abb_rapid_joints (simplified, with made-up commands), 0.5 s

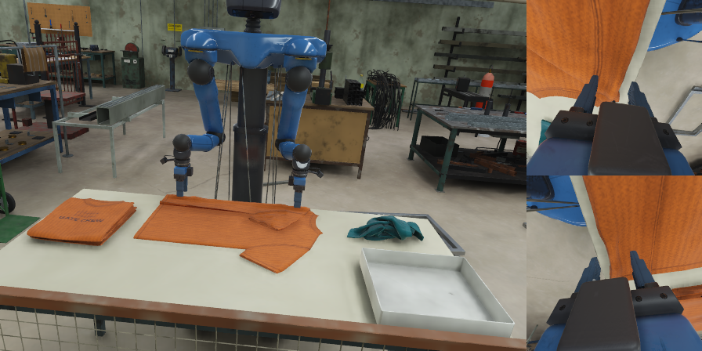R joints 16 -31 136 1 -102 -106, 242 -259 46, 4 0 -100, 100 0 4, 56. L joints 13 -30 135 0 -104 -103, 252 255 47, 3 0 -100, -100 0 -3, 56. Torso joints 690. Base. Camera 1822 178 736, -94 -5 -35, -7 100 6
T_ROB_R: MoveAbsJ [16.1,-31.4,135.8,0.8,-102.4,-105.9], v10, fine, tool0;
T_ROB_R: g_MoveTo 56.2;
T_ROB_L: MoveAbsJ [13.5,-29.5,135.2,0.4,-103.7,-103.4], v10, fine, tool0;
T_ROB_L: g_MoveTo 56.5;
Set_torso [690.4];
Set_base [0.0,0.0,0.0];

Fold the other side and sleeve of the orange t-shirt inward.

T_ROB_R: MoveAbsJ [14.9,-28.4,137.4,0.8,-106.9,-104.7], v50, fine, tool0;
T_ROB_L: MoveAbsJ [12.7,-26.4,136.5,0.4,-108.2,-102.6], v50, fine, tool0;
Set_base [0.0,0.1,0.0];
